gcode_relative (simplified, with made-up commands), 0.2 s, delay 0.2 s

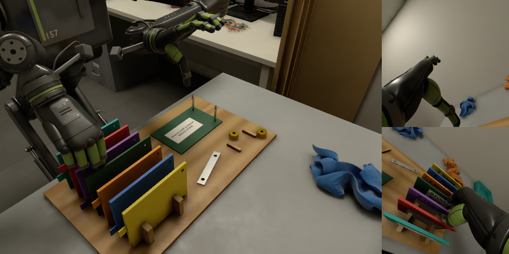R 473 -202 910, 0 0 -100, 100 1 0, 6, tips 15 31 124, 16 62 125, 6 44 75, -10 40 67, -21 39 60. L 514 76 1023, 91 0 -42, -42 0 -91, 96, tips 15 36 106, 21 -129 107, 4 -131 108, -13 -131 104, -31 -125 83. Base. Camera 870 -370 1314, -51 58 -64, 75 66 -1

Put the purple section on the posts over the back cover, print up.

T1 G91 G1 X0.0 Y0.0 Z0.0 A0.0 B0.0 C0.0 S0.3
T1 M100 (thumb) 0.1 3.3 0.1
T1 M100 (index) 0.2 -3.0 0.1
